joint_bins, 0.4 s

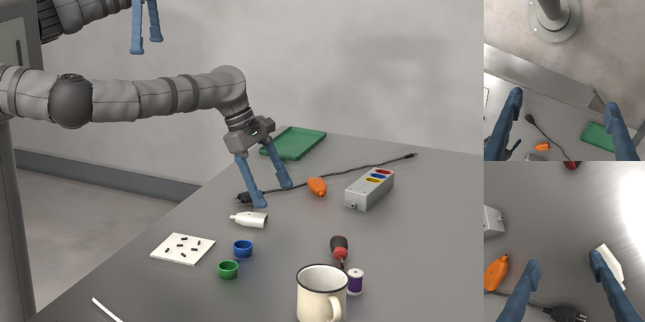R joints 82 0 -89 54 -142 85 -121, 723 48 63, 41 1 -91, -39 -90 -19, 76. L joints 109 51 -72 123 -115 141 -150, 360 208 336, 0 0 -100, -10 100 0, 124. Camera 1081 -1262 689, -29 88 -38, 95 31 -1

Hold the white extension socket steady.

129 162 119 186 120 112 116 157 128 128 128 128 128 128 128 255
